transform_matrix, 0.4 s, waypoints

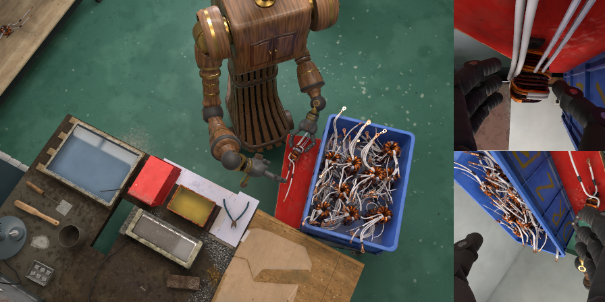R 594 -138 297, 23 68 -70, -76 -32 -57, 110, tips 0 -65 145, 23 63 147, 0 63 147, -23 63 147. L 423 70 7, 62 -58 -53, 69 72 2, 58, tips 0 36 145, 23 -39 147, 0 -39 147, -23 -39 147. Camera 1034 -360 1891, -35 4 -94, 29 95 -7
right matrix: 0.610 -0.758 0.232 0.594 -0.661 -0.324 0.677 -0.138 -0.438 -0.566 -0.698 0.297; gripper: 0.110; thumb: 0.000 -0.065 0.145; index: 0.023 0.063 0.147; middle: 0.000 0.063 0.147; ring: -0.023 0.063 0.147
left matrix: -0.367 0.693 0.621 0.423 0.381 0.721 -0.579 0.070 -0.849 0.024 -0.528 0.007; gripper: 0.058; thumb: 0.000 0.036 0.145; index: 0.023 -0.039 0.147; middle: 0.000 -0.039 0.147; ring: -0.023 -0.039 0.147

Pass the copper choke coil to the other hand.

right matrix: 0.610 -0.758 0.231 0.594 -0.661 -0.324 0.677 -0.138 -0.438 -0.566 -0.699 0.297; gripper: 0.111; thumb: 0.000 -0.064 0.145; ring: -0.023 0.062 0.147
left matrix: -0.367 0.694 0.620 0.438 0.383 0.720 -0.579 0.056 -0.848 0.025 -0.530 -0.006; gripper: 0.069; thumb: 0.000 0.044 0.145; index: 0.023 -0.043 0.146; middle: 0.000 -0.043 0.146; ring: -0.023 -0.043 0.146
